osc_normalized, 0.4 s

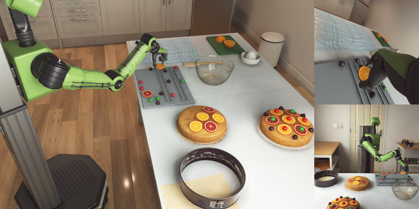R 719 -82 91, 4 0 -100, 98 18 4, 35, tips 15 12 125, 15 81 125, 6 43 70, -10 41 62. Base. Camera -259 -1182 907, 52 60 -61, 75 -66 0

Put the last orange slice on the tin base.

[-0.162, -0.527, 0.046, -0.050, 0.025, -0.276, 0.58, 0.000, 0.000, 0.000, 0.000, 0.000, 0.000, 0.000, 0.000, 0.000, 0.000, 0.000, 0.000, 0.000, 0.000, 0.000]
